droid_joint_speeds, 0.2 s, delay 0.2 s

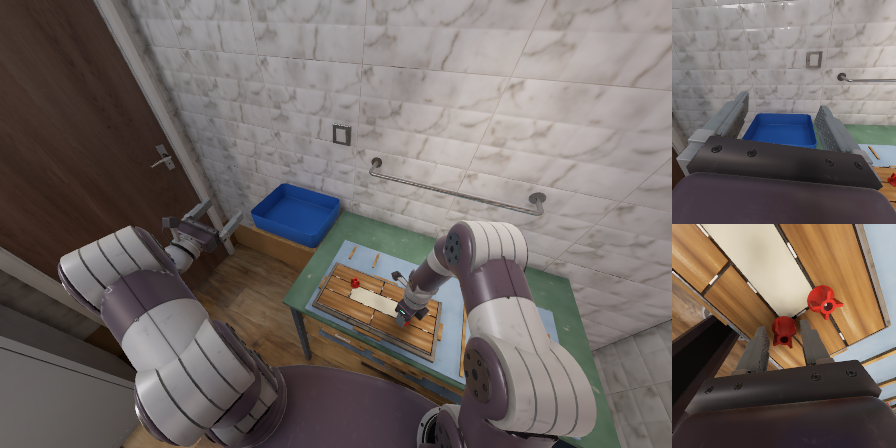R joints -7 23 41 102 0 14 138, 379 -151 78, 0 0 -100, 75 -66 0, 45. L joints 60 -5 61 89 -70 -82 -160, 443 431 400, 98 -16 7, -14 -97 -21, 94. Torso joints 766. Base. Camera 22 17 826, 70 14 -70, 19 -98 0

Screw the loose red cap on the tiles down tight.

[-0.01, -0.01, 0.00, 0.01, 0.00, 0.01, -1.99, 0.52, 0.00, 0.00, 0.00, 0.00, 0.00, 0.00, 0.00, 0.00, 0.000, 0.000, 0.000, 0.00]
